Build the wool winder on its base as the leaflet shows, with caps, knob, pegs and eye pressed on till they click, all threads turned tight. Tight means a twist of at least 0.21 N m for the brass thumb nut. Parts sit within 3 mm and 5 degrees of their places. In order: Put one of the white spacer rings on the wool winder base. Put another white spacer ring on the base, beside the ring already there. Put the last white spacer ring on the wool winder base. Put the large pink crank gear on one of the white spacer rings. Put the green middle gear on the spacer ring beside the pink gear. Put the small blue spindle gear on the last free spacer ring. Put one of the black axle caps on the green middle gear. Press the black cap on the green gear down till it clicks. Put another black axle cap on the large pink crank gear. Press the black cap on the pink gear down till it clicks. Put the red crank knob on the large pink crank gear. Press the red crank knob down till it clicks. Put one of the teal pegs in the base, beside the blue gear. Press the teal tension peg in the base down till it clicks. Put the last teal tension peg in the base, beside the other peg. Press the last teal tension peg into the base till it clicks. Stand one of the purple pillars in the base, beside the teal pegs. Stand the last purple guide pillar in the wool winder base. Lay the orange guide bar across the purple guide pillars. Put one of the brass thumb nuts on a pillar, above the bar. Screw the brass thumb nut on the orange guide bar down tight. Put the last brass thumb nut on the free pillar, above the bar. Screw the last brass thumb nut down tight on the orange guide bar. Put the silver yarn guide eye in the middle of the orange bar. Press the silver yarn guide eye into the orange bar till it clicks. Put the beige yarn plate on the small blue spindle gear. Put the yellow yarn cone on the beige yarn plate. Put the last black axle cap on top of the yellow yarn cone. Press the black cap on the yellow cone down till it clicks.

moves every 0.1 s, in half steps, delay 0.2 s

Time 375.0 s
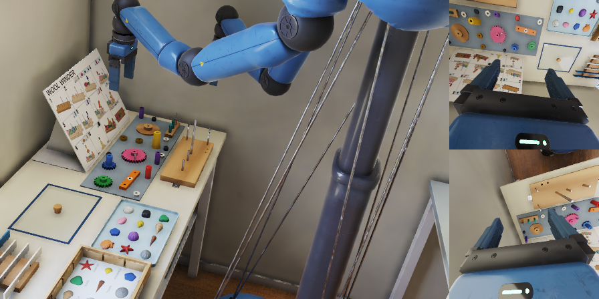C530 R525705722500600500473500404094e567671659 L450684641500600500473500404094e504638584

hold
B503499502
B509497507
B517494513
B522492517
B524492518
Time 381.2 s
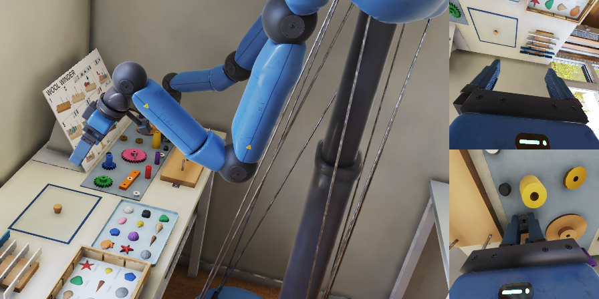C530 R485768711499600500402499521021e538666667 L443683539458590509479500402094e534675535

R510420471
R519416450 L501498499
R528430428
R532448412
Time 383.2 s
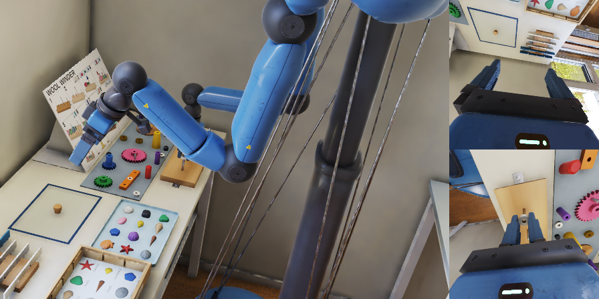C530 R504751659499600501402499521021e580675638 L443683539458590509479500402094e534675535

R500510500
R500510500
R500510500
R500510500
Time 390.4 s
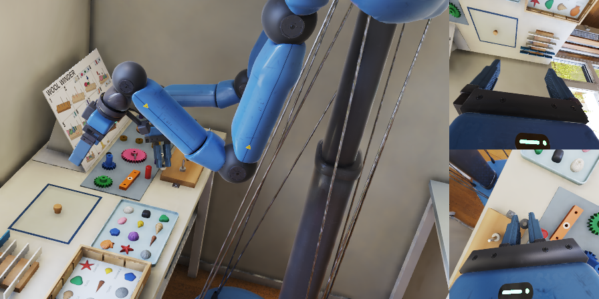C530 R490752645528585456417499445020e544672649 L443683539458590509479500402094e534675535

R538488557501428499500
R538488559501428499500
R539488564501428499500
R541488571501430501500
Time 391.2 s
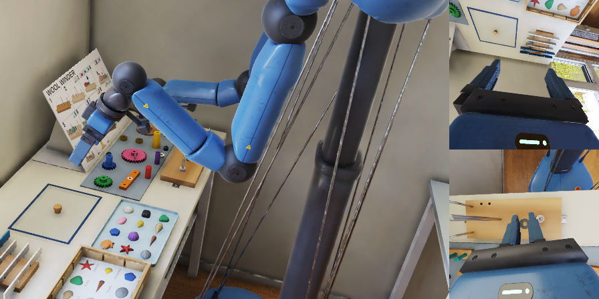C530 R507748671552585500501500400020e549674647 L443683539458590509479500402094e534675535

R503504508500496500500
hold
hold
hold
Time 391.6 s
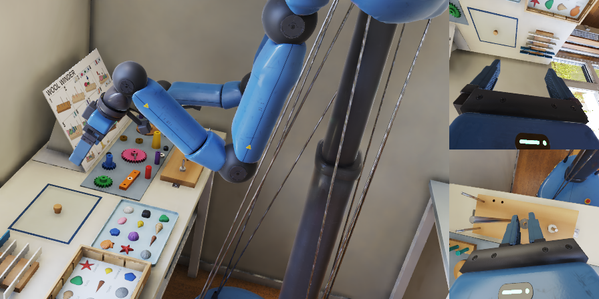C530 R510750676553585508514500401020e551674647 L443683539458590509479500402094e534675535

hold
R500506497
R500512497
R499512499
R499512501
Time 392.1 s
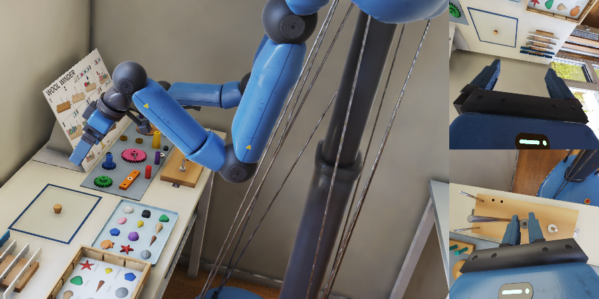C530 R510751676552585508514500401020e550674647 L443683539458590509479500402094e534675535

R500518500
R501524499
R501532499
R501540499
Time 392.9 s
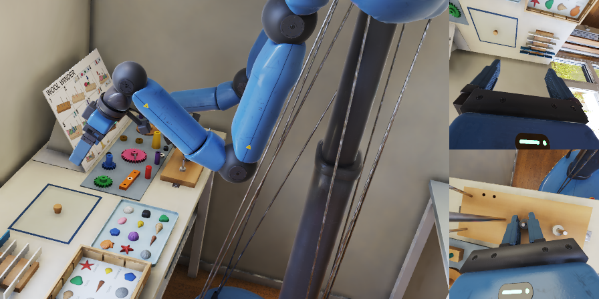C530 R510762676553585508514500401020e545673649 L443683539458590509479500402094e534675535

hold
R501500499501500501510
R501500499500500500509
hold
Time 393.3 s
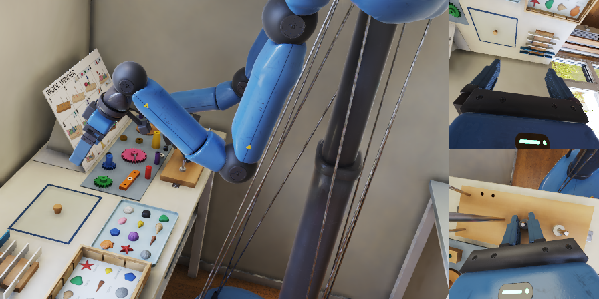C530 R510762676552585508514500401020e544672649 L443683539458590509479500402094e534675535

R500500500500500500500
R500500500
hold
R490488499
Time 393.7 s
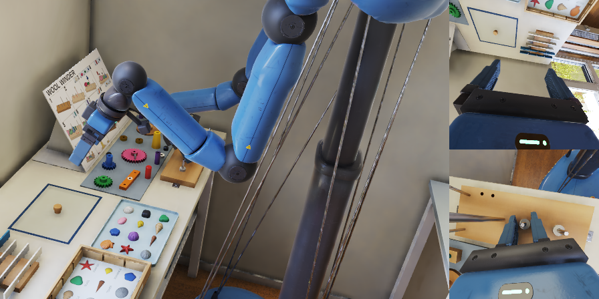C530 R510762676552585508514500401029e544672649 L443683539458590509479500402094e534675535

R474470498
R463456496500498500500
R460452496500492500500
R459464503500476500503
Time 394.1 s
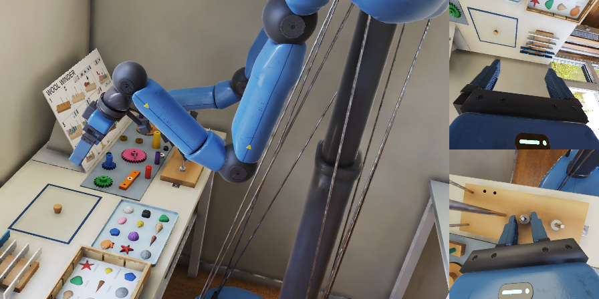C530 R506758676552585508514500401029e544672649 L443683539458590509479500402094e534675535

R461484516500452500500
R463498523501434499500
R465506523501428499500
R468510520500428500500
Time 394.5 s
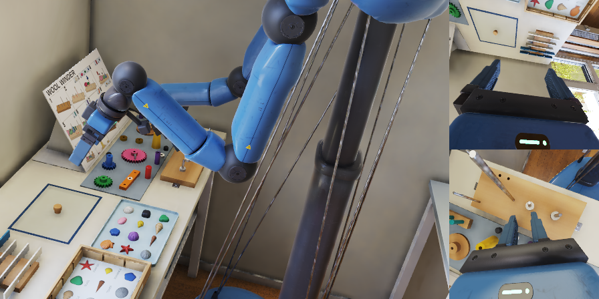C530 R497752677548585521540500408030e541671648 L443683539458590509479500402094e534675535

R471512519500428500500
R468516520500430500500
R468520517500430500500
R471524514501440501500
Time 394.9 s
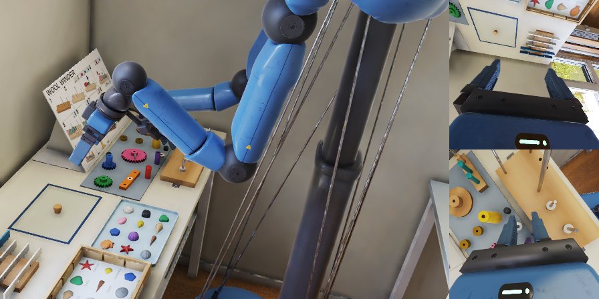C530 R490755682531585544582500443032e544672645 L443683539458590509479500402094e534675535

R480532506501460501500
R490528502499478501500
hold
R500502500500498500500
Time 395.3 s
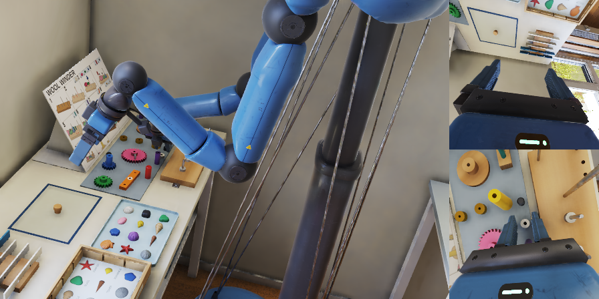C530 R485761684512584552597500477032e548673644 L443683539458590509479500402094e534675535

hold
hold
R501510501
R501520501
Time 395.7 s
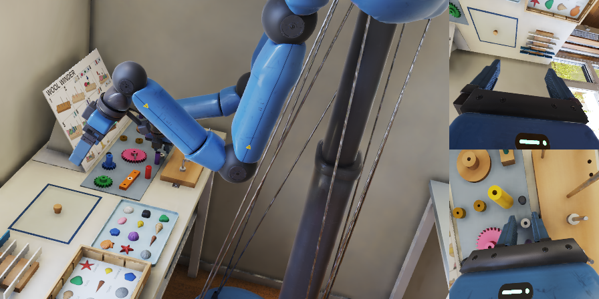C530 R484761684511585552598500480032e548674644 L443683539458590509479500402094e534675535

R500520500
R500516500
R500510500
hold
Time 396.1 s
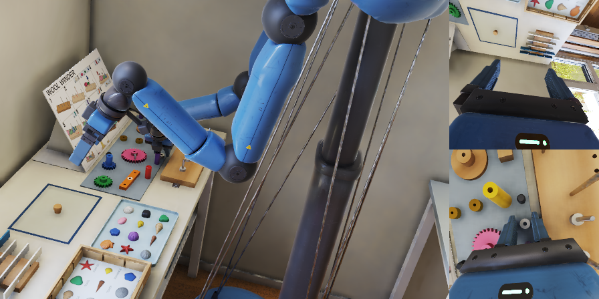C530 R484765684511585552598500480032e545673644 L443683539458590509479500402094e534675535

hold
R500498500500500500468
hold
hold
hold
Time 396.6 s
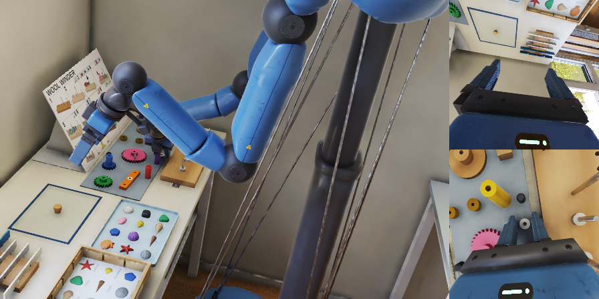C530 R484766685511585552598500480032e544673644 L443683539458590509479500402094e534675535

hold
hold
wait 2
R503470500
R507436501
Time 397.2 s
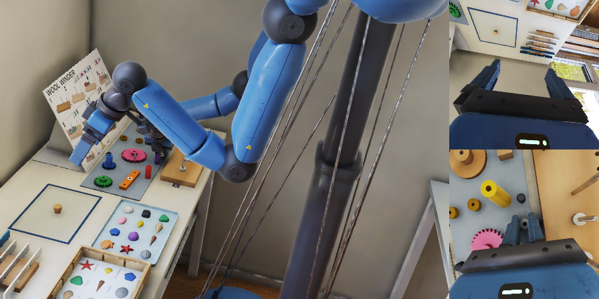C530 R484766685511585552598500480021e544673644 L443683539458590509479500402094e534675535

R520416502
R530406506
R541404508
R548406509
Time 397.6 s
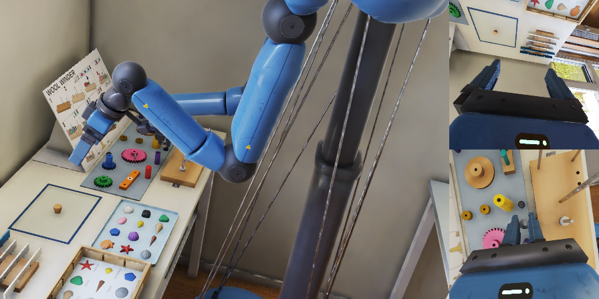C530 R487752685510585552598500480021e553675643 L443683539458591509479500402094e534675535

R553410511
R557412512
R563418515
R567432516
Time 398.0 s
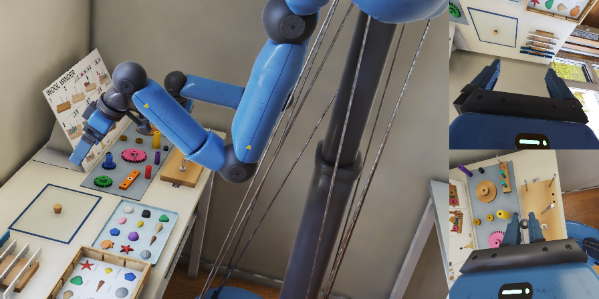C530 R497731687510585552598501480021e568676641 L443683539458590509479500402094e534675535

R554478512
R534520507
R516526504
hold
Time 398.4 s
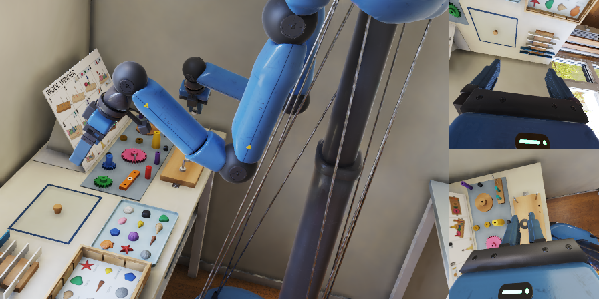C530 R509722689511585552598500480021e579675638 L443683539458590509479500402094e534675535

hold
hold
R501504499
R501510499
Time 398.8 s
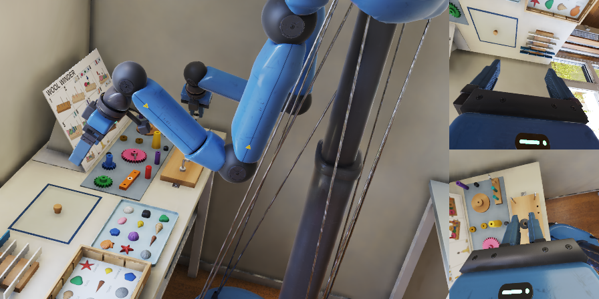C530 R510724690511585552598500479021e581675637 L443683539458591509479500402094e534675535

R500514500
R500514500
R500516500
R500522500
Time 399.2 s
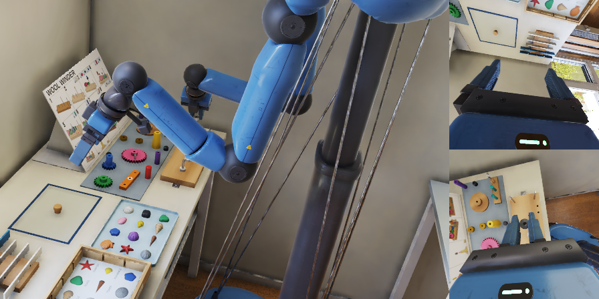C530 R511727690511585552598500480021e581675637 L443683539458590509479500402094e534675535

R500534500
R500548500
R500554500
R500556500
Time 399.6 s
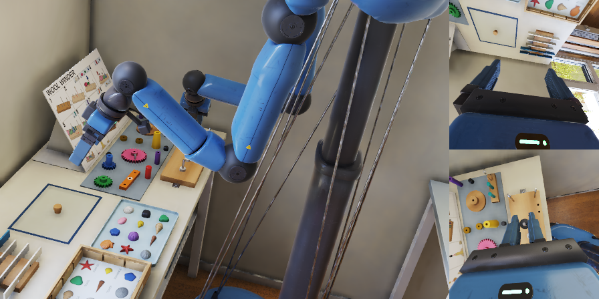C530 R510733690511585552598500479020e581675637 L443683539458590509479500402094e534675535

R500556500
R500556500
R500556500
R500556500
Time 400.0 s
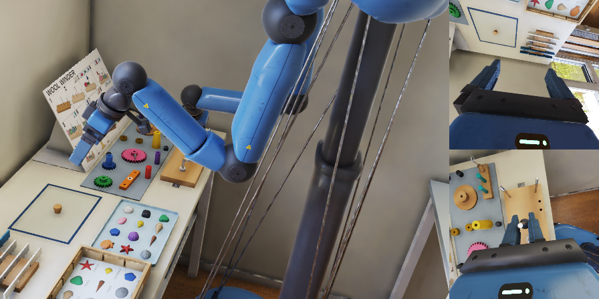C530 R510746690511585552598500479020e579675638 L443683539458590509479500402094e534675535

R500552500
R501546499
R500534500
R500522500
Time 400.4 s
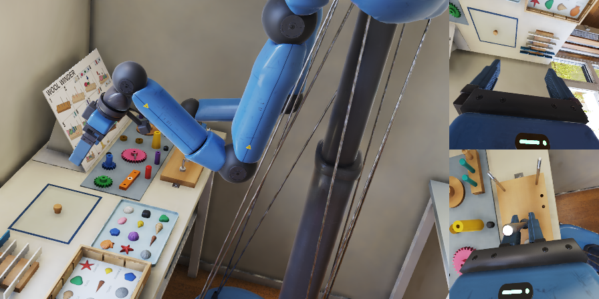C530 R510758690511585552598500479020e575676639 L443683539458590509479500402094e534675535

hold
hold
R500500500
hold
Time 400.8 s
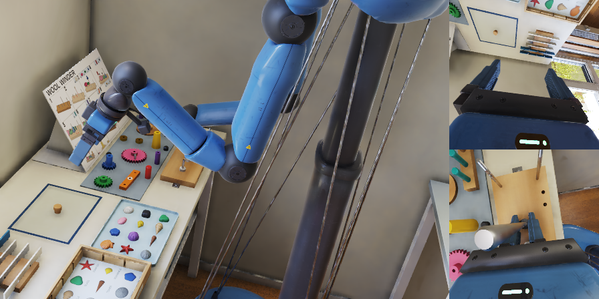C530 R510762690511585552598500480021e572676640 L443683539458590509479500402094e534675535

R500500500500500500510
R500500500500500500509
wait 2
R498496496
R496478480
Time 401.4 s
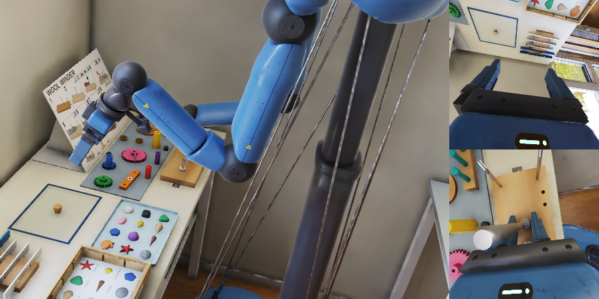C530 R510762690511585552598500480031e572676640 L443683539458590509479500402094e534675535

R493458466
R491446459499500501500
R483442460496500502500
R454448471490498502503
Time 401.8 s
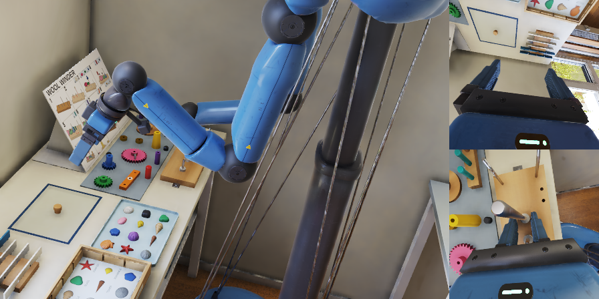C530 R509758686511585552598500480030e575676640 L443683539458590509479500402094e534675535

R420462483485498502505
R399484491477496504500
R392504496475496504500
R392518498473496505500
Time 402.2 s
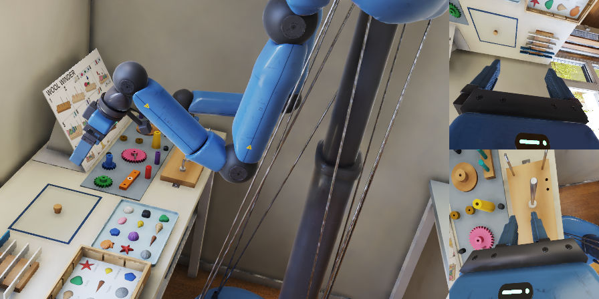C530 R500746679509588546598501481030e571676640 L444683539458590509479500402094e534675535

R395526498473496505500
R401532498475496504500
R408538496480496504500
R433542498486496503500
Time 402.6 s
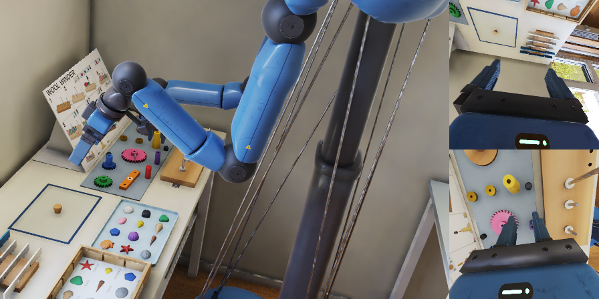C530 R476750678505596528599500484035e549674645 L443683539458590509479500402094e534675535

R463542499
R487526499
R499508499499500501500
hold
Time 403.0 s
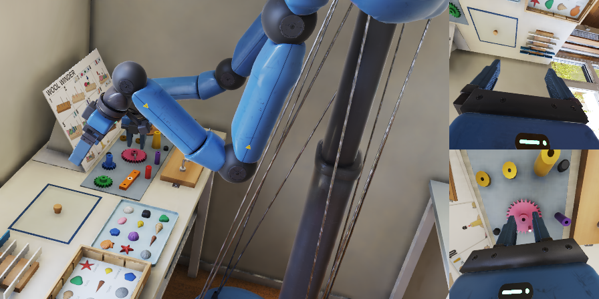C530 R461759678503598518599500486035e529667650 L443683539458591509479500402094e534675535

hold
R501510499500502500500
R500520497
R500520500500502500500
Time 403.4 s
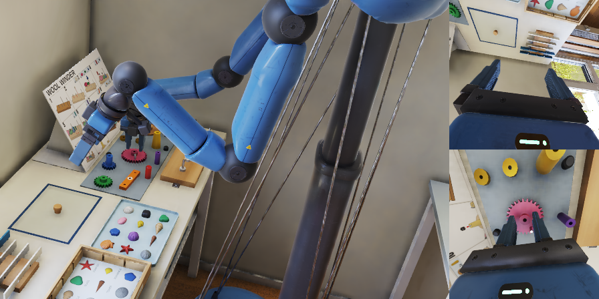C530 R461760678502598517599500486035e528666651 L443683539458590509479500402094e534675535

R500516500
hold
hold
hold
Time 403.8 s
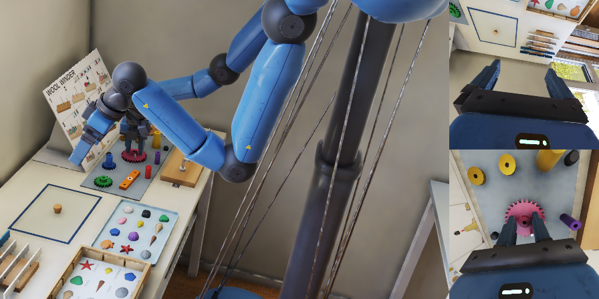C530 R461765678503598517599500484035e525664652 L443683539458591509479500402094e534675535

R503500500500500500465
R500500500
hold
hold
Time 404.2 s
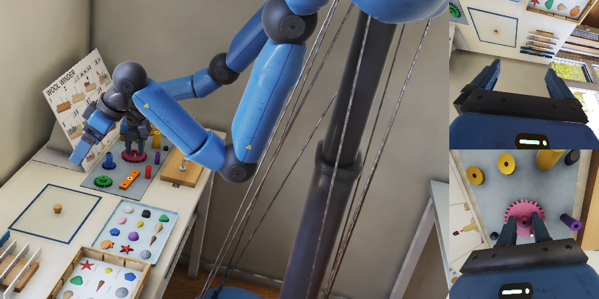C530 R461764678502598517599500484035e525664651 L443683539458590509479500402094e534675535

hold
hold
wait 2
R500476500
R503452500
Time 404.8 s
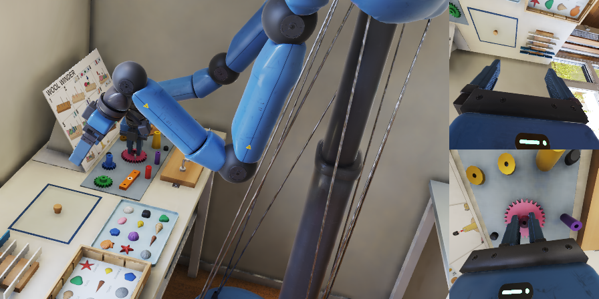C530 R461764678502598517599500484021e525664651 L443683539458590509479500402094e534675535

R513436495500504500500
R529428489500510500500
R553436478500518500500
R571452470501522499500
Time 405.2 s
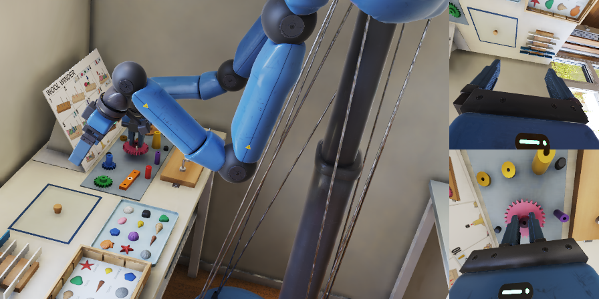C530 R462754677502599517598501482021e532668650 L443683539458591509479500402094e534675535

R582470467501526499500
R586480466500528500500
R589490466499528499500
R591496464499526499500
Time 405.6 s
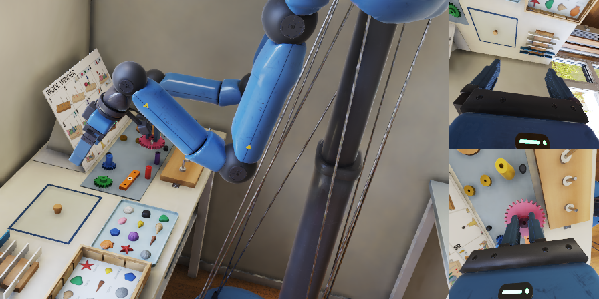C530 R478744671505598517594501466021e550674645 L443683539458590509479500402094e534675535

R588502464500524500500
R584510466500520500500
R564520475499514499500
R539528484499508499500
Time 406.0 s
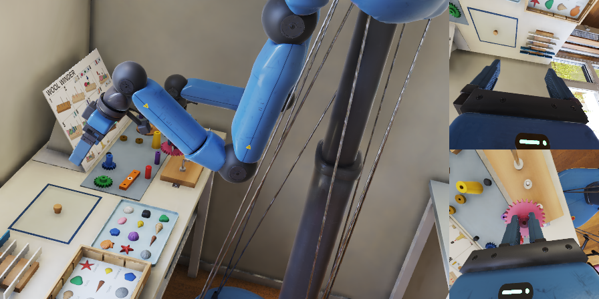C530 R497744663508598515586501448021e569676641 L443683539458590509479500402094e534675535

R515520492
hold
hold
hold
